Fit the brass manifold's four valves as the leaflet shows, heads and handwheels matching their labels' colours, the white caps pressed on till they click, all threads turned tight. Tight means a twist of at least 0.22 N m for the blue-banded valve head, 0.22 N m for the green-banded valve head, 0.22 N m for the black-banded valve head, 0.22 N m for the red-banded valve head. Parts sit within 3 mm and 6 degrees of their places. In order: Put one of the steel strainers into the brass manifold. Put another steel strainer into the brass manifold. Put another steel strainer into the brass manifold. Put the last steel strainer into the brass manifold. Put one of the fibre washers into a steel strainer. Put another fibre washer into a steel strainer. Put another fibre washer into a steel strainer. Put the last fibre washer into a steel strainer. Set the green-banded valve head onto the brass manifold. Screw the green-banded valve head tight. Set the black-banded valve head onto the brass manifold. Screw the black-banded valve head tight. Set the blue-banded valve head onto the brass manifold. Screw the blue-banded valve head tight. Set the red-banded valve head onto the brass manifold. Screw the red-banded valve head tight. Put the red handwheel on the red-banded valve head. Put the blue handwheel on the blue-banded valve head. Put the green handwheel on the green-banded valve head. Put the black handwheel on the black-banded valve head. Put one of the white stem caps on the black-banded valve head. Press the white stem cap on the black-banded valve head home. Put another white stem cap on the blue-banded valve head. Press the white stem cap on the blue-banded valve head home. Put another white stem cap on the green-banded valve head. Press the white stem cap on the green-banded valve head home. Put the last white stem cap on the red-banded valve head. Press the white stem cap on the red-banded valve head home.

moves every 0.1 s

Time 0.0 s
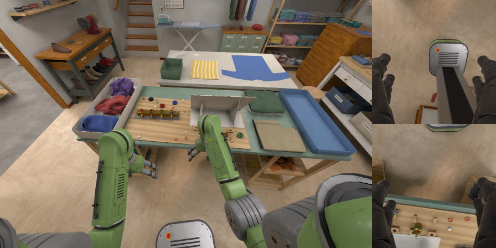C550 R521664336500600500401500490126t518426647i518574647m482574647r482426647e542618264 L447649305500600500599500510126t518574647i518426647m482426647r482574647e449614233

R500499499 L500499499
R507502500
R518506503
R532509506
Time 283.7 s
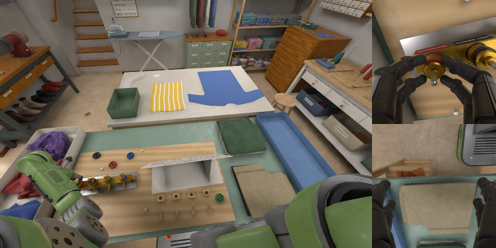C550 R621666263500600500401500490126t518426647i518574647m482574647r482426647e547620249 L350690308500600500600500490020t519517647i518481646m482481646r482518646e413635264

Lt499500500i500504500m500504500r500495500
L500499499500501500500t500501500i500504500m500504500r500495500
Li500499500r500495500
L500500499500505500500i500499500m500504500r500500499
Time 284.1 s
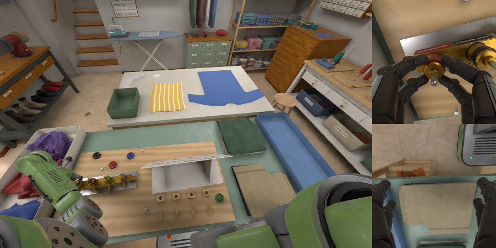C550 R620666263500600500401500490126t518426647i518574647m482574647r482426647e547620249 L350690308501600499599499489019t519518647i518483647m482484646r482514647e412635264

L500500499501525500500t500497499i500503499m500502499r500496498
L501499499501547500500t500493497i500510497m500507497r500490496
L501499499500557500500t500490496i500514495m500510496r500485494
L500499499500558501500i500516494m500511495r500486494
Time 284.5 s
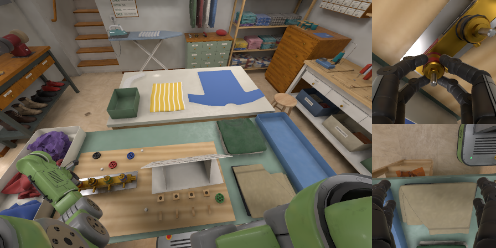C550 R621666263500600500401500490126t518426647i518574647m482574647r482426647e547620249 L350690308500600500569500428015t519515646i518483646m482487645r482511645e413635264

L501499499500558500500t499491496i500517493m500512495r500487494
L501498499500559500500t499491497i500518493m500512495r500487495
L501498499500559500500
L502498499500559500500
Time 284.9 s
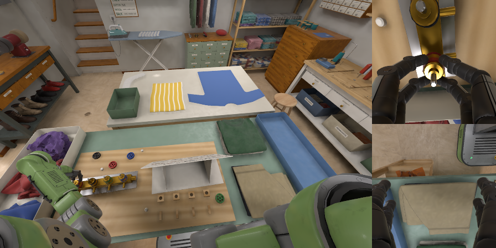C550 R621666263500600500401500490126t518426647i518574647m482574647r482426647e547620248 L350690308500600500488500401014t519514646i518484646m482488645r482510645e413634263

L502498498500559500500
L502499498500559500500
L502498498500558500500
L502498498500558500500
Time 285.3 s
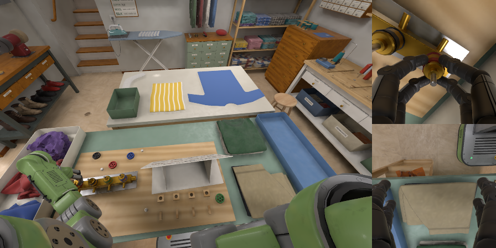C550 R621666262500600500401500490126t518426647i518574647m482574647r482426647e547620248 L350690308500600500415500447014t519514646i518484646m482488645r482511646e413633263

L501499497500559500500
L501498497500559500500
L501498497500558500500
L501499497500558501500
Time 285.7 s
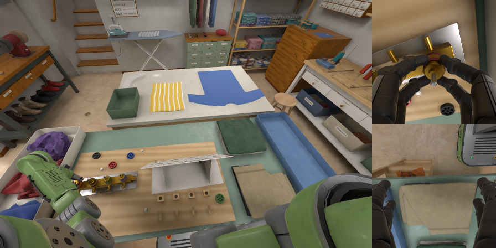C550 R621666262500600500401500490126t518426647i518574647m482574647r482426647e547620248 L350690308501600500405501532014t519514646i518484646m482488645r482511646e413632263

L500498497500559501500
L500498497500559500500
L499499497500558500500
L499498497500559500500
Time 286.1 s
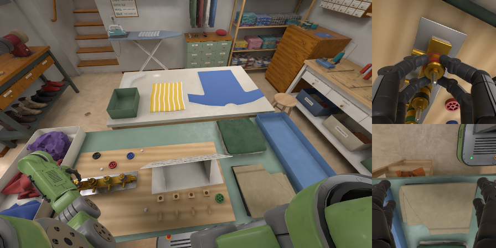C550 R620666263500600500401500490126t518426647i518574647m482574647r482426647e547620248 L350690308500600500465500594014t519515646i518485646m482489645r482511646e413630263

L499498497500559500500
L499498498500558500500
L499498498500558500500t499490496i501517493m501510496
L499498498500559500500
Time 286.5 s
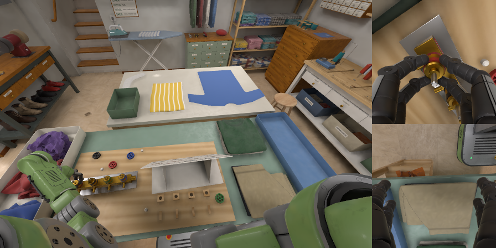C550 R621666263500600500401500490126t518426647i518574647m482574647r482426647e547620248 L351690308501600499550500586014t519515646i518485646m482489645r482511646e413628263

L499498499501559500500
L499498499501554500500
L499498499500534501500
L500498499500512501500
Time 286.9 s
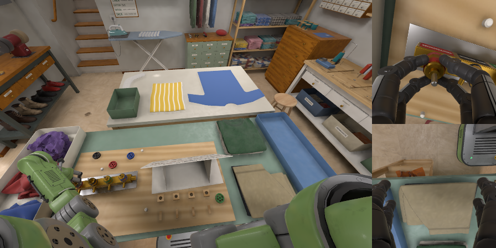C550 R620666263500600500401500490126t518426647i518574647m482574647r482426647e547620249 L350690308500600500592500540014t519515646i518485646m482489645r482511646e413627263

L500498499
L500498499500500500500t499492497i501515494m501508497r501490496
Lt499494497i501512495m501505498r501492497
Lt499495498i501509497m501504499r501494498
Lt500498499i500503499m500502499r500498499
Lt500499500i500499500m500500499r500500499
L500499499500499500500t500501500i500499500m500499500r500501500
Lt500501500i500499500m500498500r500501500
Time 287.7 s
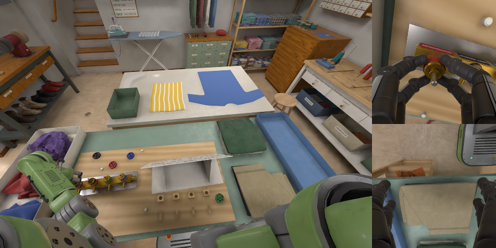C550 R620666263500600500401500490126t518426647i518574647m482574647r482426647e547620249 L350690308500600500592500540018t519517647i518483647m482487645r482513646e413627263

L500499500t500502500i500498500m500498500r500502500
L500499500500495500500t500505500i500494500m500493500r500507500
L501499500500475500500t499509500i500493500m500491501r500512500
L501499500500453500500i500495500m500492501r500513500
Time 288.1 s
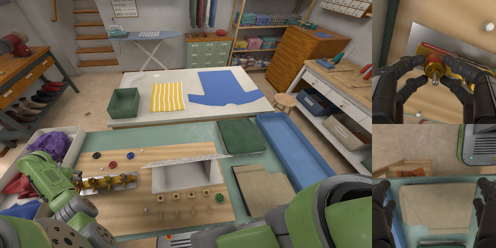C550 R620666263500600500401500490126t518426647i518574647m482574647r482426647e547620249 L350690308500600500584500554028t519522647i518478647m482481646r482519646e413627264

L501500499500443500500t499503500m500494501r500508500
L501500499500441501500t500499500r500502500
L501500499500442500500r500498500
L501499499500442500500t500499500
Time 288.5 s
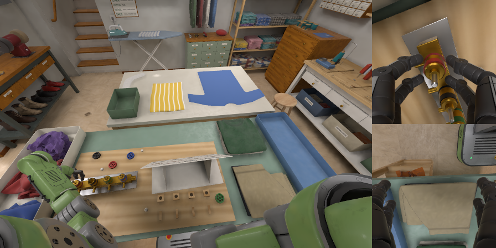C550 R620666263500600500401500490126t518426647i518574647m482574647r482426647e547620249 L350690308500600500513500599033t519525647i518476647m482476647r482526646e413629263

L500499499500441500500
L501499499500441500500
L501499499500441500500
L501499499500441501500
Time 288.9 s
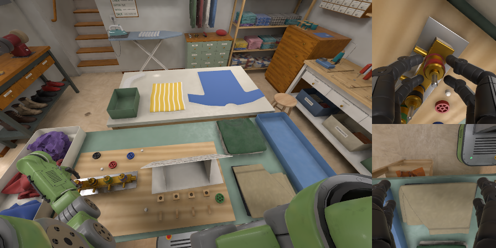C550 R621666263500600500401500490126t518426647i518574647m482574647r482426647e547620249 L350690308500600500430500572033t519525647i518476647m482476647r482524646e413631263

L501499499500442500500
L501499499500442500500
L500499499500442500500
L500500499500441500500
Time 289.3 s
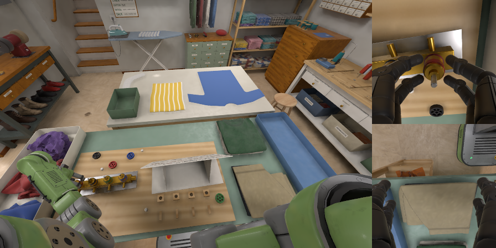C550 R620666263500600500401500490126t518426647i518574647m482574647r482426647e547620249 L350690308500600500400500492033t519525647i518476647m482476647r482524646e413632263

L500499499500441500500
L501499499500442500500
L501499500500442500500
L501499500500441500500
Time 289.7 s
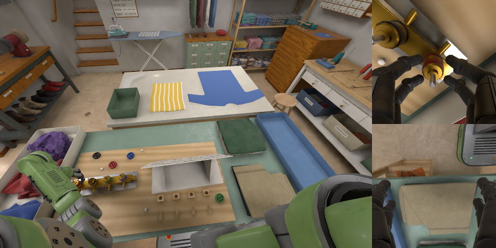C550 R621666263500600500401500490126t518426647i518574647m482574647r482426647e547620249 L350690308500600500444500417033t519525647i518476647m482476647r482524646e413633263

L500499499500441500500
L500499499500441500500
L501499499500441500500
L501500499500442500500
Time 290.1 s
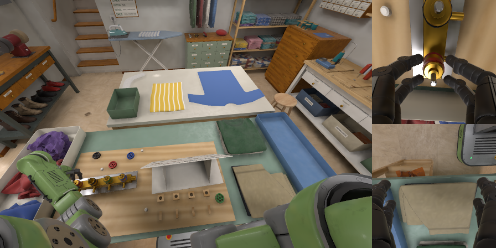C550 R621666263500600500401500490126t518426647i518574647m482574647r482426647e547620249 L350690308500600500529499404033t519525647i518476647m482476647r482524646e413634264

L501499499500442501500
L500499499500441501500
L501500499501441500500
L501499499501446500500
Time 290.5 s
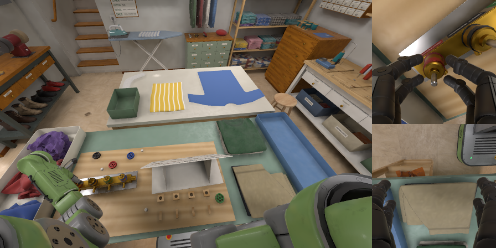C550 R620666263500600500401500490126t518426647i518574647m482574647r482426647e547620249 L350690308500600500593500462033t519525647i518476647m482476647r482524646e413635264

L501499499500466500500
hold
hold
L501499499500500500500
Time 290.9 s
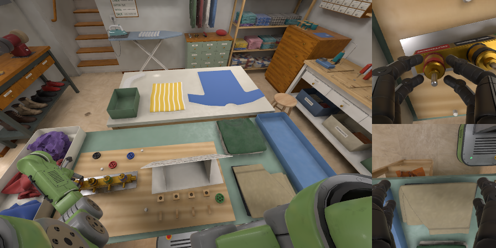C550 R621666263500600500401500490126t518426647i518574647m482574647r482426647e547620249 L350690308500600500600500492033t519525647i518476647m482476647r482524646e413635264

hold
Lt500497500i500503500m500503500r500498500
Lt500495500i500505500m500505500r500496500
Lt500495500i500505500
L500499499500501500500t500495500i500505500m500505500r500496500
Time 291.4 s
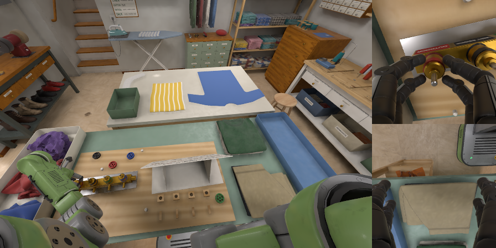C550 R621666263500600500401500490126t518426647i518574647m482574647r482426647e547620249 L350690308500600500600500491023t519520647i518480647m482480647r482521646e413635264

Lt500495500i500505500m500505500r500496500
Lt500495500i500505500m500505500r500496500
Lt500500499i500505500m500505500r500496500
L501499499500501500500t500501500i500501500m500505500r500496501
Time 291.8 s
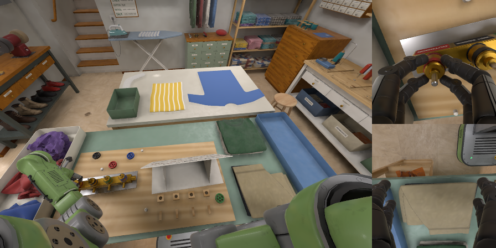C550 R620666263500600500401500490126t518426647i518574647m482574647r482426647e547620248 L350690308500600499600500491018t519518647i518484647m482485647r482517646e412635264

Lm500505500r500496501
Lt500496499i500505498m500503499r500497499
L501500499501505500500t500491497i500512496m500508496r500491496
L501500499501525500500t500490497i500514495m500510495r500489495
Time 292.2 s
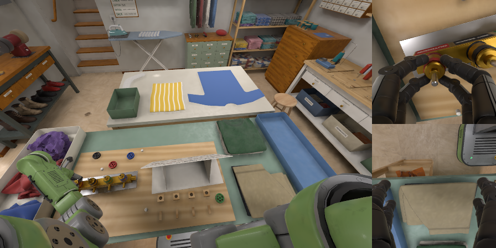C550 R621666263500600500401500490126t518426647i518574647m482574647r482426647e547620249 L350690308500600500598500482015t519516646i518485647m482488646r482514646e413635264

L501499499500546500500
L501499499500557500500i500515494m500509496
L501499499500559500500t499492496i500517493m500511495r500490495
L501499498500558500500t499491496i500518493m500513495r500489495
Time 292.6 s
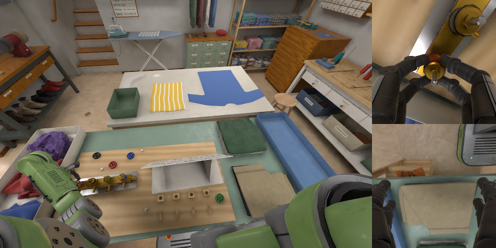C550 R621666263500600500401500490126t518426647i518574647m482574647r482426647e547620248 L350690308501600500552500415014t519515646i518485647m482489646r482513645e413634263

L501499498500558500500t499490496i500519492m500513494r500488495
L501498498500559500500i500518492
L501498498500559501500
L501499498500559501500
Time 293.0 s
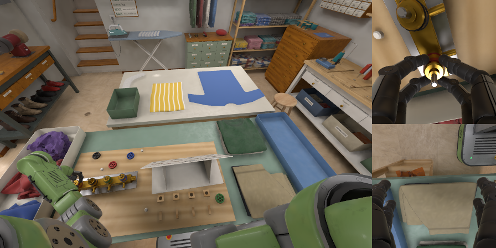C550 R621666263500600500401500490126t518426647i518574647m482574647r482426647e547620248 L350691308500600500467500406013t519514646i518485646m482489646r482512645e413634263

L501498498500559500500
L501498497500558500500
L501499497500558500500
L501498497500558500500
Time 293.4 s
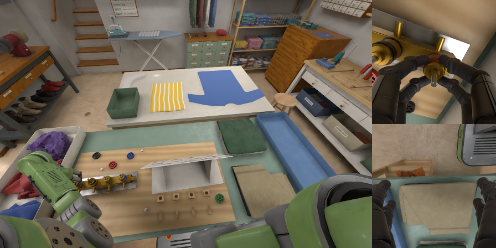C550 R621666262500600500401500490126t518426647i518574647m482574647r482426647e547620248 L350691308501600500406501466013t519514646i518485646m482489646r482513645e413633263

L500498497500559501500
L500498497500558501500
L500498497500558501500
L499498497500558500500
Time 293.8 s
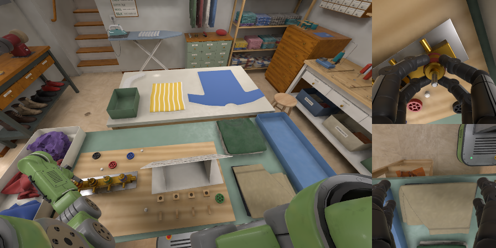C550 R620666262500600500401500490126t518426647i518574647m482574647r482426647e547620248 L350691308500600500414500550012t519514646i518486646m482489645r482513645e413631263

L499498498500559500500
L499498498500559500500
L499498498500557500500
L499498498501548501500
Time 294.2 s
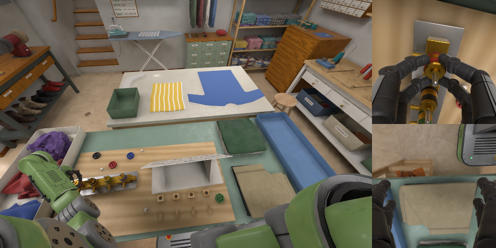C550 R620666263500600500401500490126t518426647i518574647m482574647r482426647e547620248 L351691308501600499481501598011t521513645i518486646m482492645r482513645e413630263

L498498499501538501500
L498497499500534500500
L497497500500533500500
L497497500500533501500
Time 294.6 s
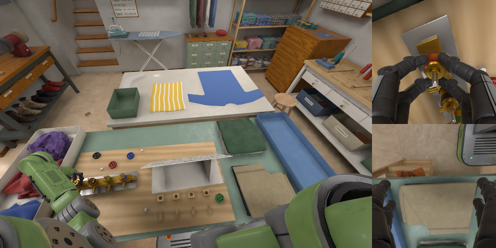C550 R620666263500600500401500490126t518426647i518574647m482574647r482426647e547620249 L351691307501600499530500595013t523512645i518484646m482498642r482510644e413629263

L497496500501532501500m500503498r500491496
L497496500501521500500
hold
hold
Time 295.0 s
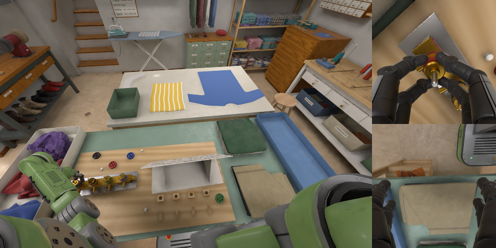C550 R620666263500600500401500490126t518426647i518574647m482574647r482426647e547620249 L351692307501600500551500586010t524509644i518483646m482501641r482512645e413629263

hold
Lt496497498i500517494m500498500r500491496
Lt496503500i500507497m500489503r500499499
Lt496511502i500496500m500478505r500509502
Lt496515502i500493500m500474505r500512502
Lt497513501i500493500m500474505
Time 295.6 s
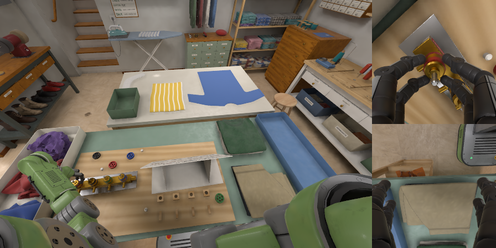C550 R620666263500600500401500490126t518426647i518574647m482574647r482426647e547620249 L350690308500600500552500585027t521521646i518479646m482482646r482521646e413628263

Lt497507500i500495500m500484501
Lt498502500i500498500m500495500
Lt499499500m500501500
Lm500503500
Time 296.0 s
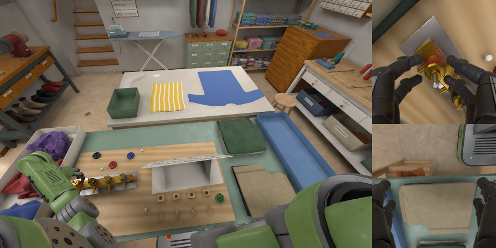C550 R621666263500600500401500490126t518426647i518574647m482574647r482426647e547620248 L350691308500600500552500585034t518525646i518475647m482474646r482524647e413628263

hold
hold
hold
L501486499t500503500i500497500m500497500r500504500e500500500
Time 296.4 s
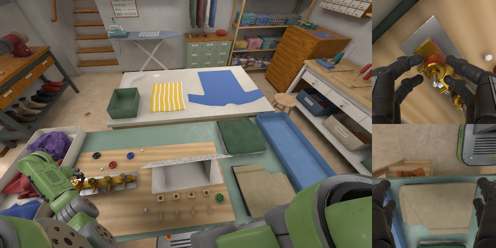C550 R621666263500600500401500490126t518426647i518574647m482574647r482426647e547620249 L350690308500600500552500585034t519525646i518475647m482475646r482525647e413628263

L501473500500499500500t500507500i500493500m500493500r500508500e500497501
L506465505500493500500r500507500
L512464511500486500500
L520475520499483500500
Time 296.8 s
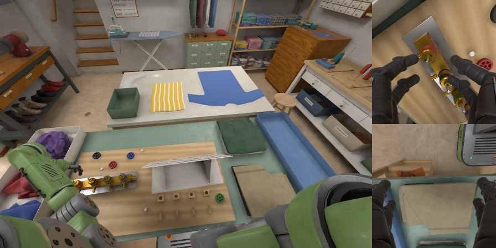C550 R621666263500600500401500490126t518426647i518574647m482574647r482426647e547620249 L353676312499600501540500592047t519532646i518469647m482468647r482532647e414626264

L528491529499482499500
L532505534500482499500
L532514535500481500500
L532520534500481500500
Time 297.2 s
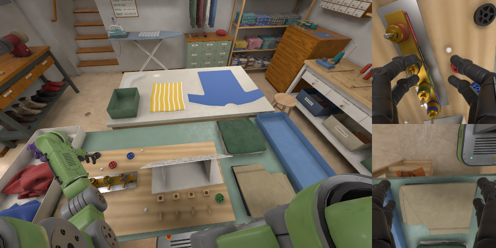C550 R620666263500600500401500490126t518426647i518574647m482574647r482426647e547620248 L367679326500600499513501599048t519532646i518468647m482468647r482532647e418627270

L532523532501481500500
L530525530501481500500
L527527527501482500500
L520526520501488500500
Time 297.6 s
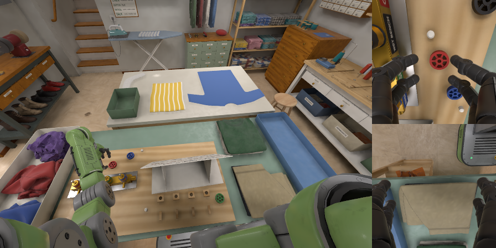C550 R620666263500600500401500490126t518426647i518574647m482574647r482426647e547620248 L379691339500600499486501599048t519532646i518468647m482468647r482532647e422630276

L512522512501494500500
L505512504
L501503500
hold
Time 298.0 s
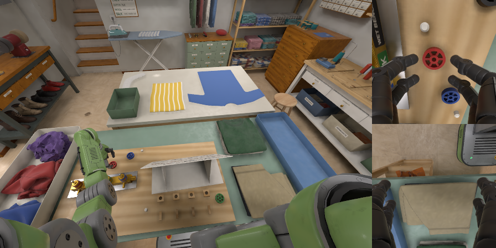C550 R620666263500600500401500490126t518426647i518574647m482574647r482426647e547620248 L381695341500600499483501599048t519532646i518468647m482468647r482532647e423631277

L500499498501500500500
L500499499
L500501500
L501508500
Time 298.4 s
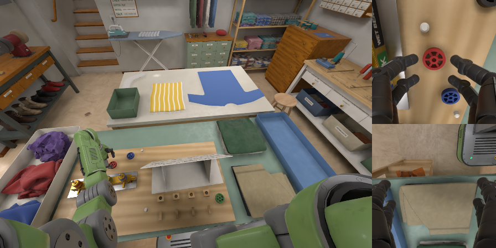C550 R620666263500600500401500490126t518426647i518574647m482574647r482426647e547620248 L381696342500600500483500598048t519532646i518468647m482468647r482532647e423631277

L501515499
L501518499
L500517499
L500514499
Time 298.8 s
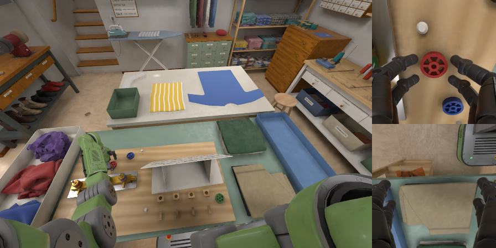C550 R620666263500600500401500490126t518426647i518574647m482574647r482426647e547620248 L381704341500600500483501599048t519532646i518468647m482468647r482532647e423632277

L501511499
L501505499
L500501499
hold
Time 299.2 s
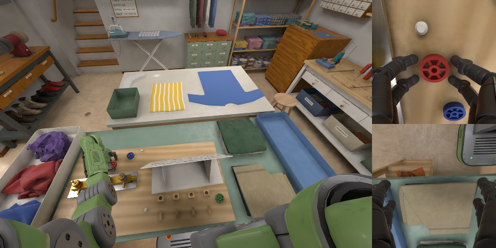C550 R620666263500600500401500490126t518426647i518574647m482574647r482426647e547620248 L381706341500600500483500599048t519532646i518468647m482468647r482532647e423632278

hold
Lt500498500i500503500m500503500r500497500
Lt500495500i500505500m500505500r500495500
Li500505500r500495500
Lt500495500i500505500m500505500r500495500
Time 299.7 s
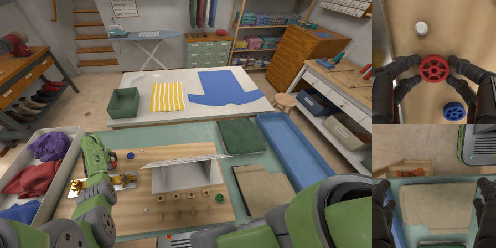C550 R620666263500600500401500490126t518426647i518574647m482574647r482426647e547620248 L381706341500600500483500599039t519527646i518473647m482472647r482528647e423632278

Lt500495500i500505500m500505500r500495500
Lt500495500i500505500m500505500r500495500
Lt500495500i500505500m500505500r500495500
Lt500499500i500502500m500502500r500498500
Lt500496499i500507498m500507498r500493498
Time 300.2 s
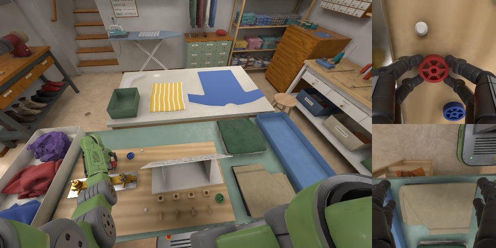C550 R620666263500600500401500490126t518426647i518574647m482574647r482426647e547620248 L381706341500600500483500599031t519523647i518476647m482476647r482524647e423632278

Lt500493497i500512496m500512496r500488496
Lt500491497i500514495m500514495r500486495
Lm500512496
Li500512496
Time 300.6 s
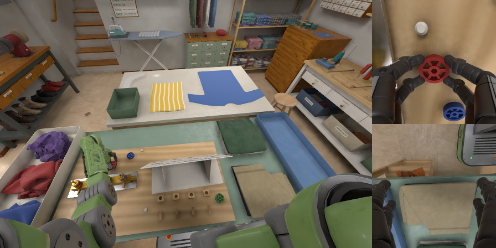C550 R620666263500600500401500490126t518426647i518574647m482574647r482426647e547620248 L381706341500600500483500599027t519521646i518478646m482479646r482522646e423632277

hold
hold
L500492499
L498485499
L489477496
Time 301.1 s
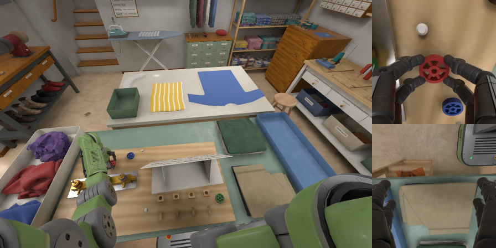C550 R620666263500600500401500490126t518426647i518574647m482574647r482426647e547620248 L380702341500600500483500599027t519521646i518478646m482479645r482522646e423632277

L479471491
L473468483
L472468477
L475469471
